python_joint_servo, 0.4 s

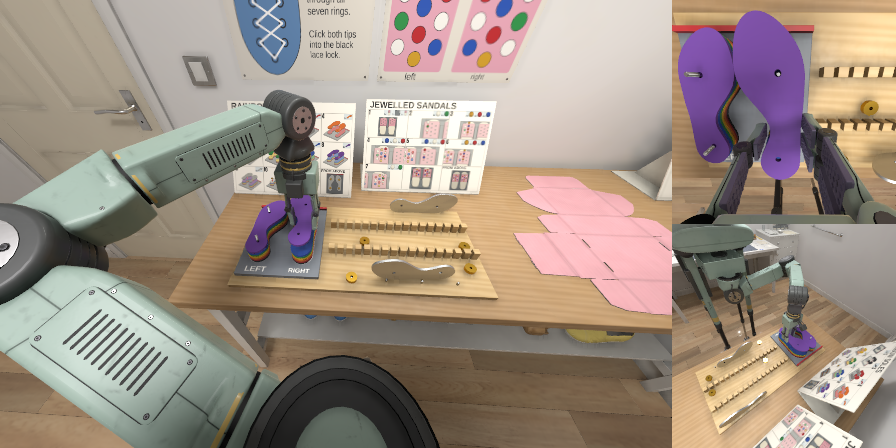R joints -75 110 76 112 66 94 -40, 639 105 111, 0 0 -100, -1 -100 0, 42. Torso joints 585. Base. Head 3 45. Camera 237 4 497, 71 4 -71, 5 -100 0
arm.servo_j([-1.305, 1.925, 1.335, 1.956, 1.152, 1.646, -0.702])
arm.gripper.move(0.042)
torso.move(0.585)
base.move(0.000, 0.000, 0.000)
head.move(0.051, 0.785)

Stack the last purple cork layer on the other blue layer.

arm.servo_j([-1.307, 1.921, 1.342, 1.962, 1.157, 1.637, -0.711])
arm.gripper.move(0.033)
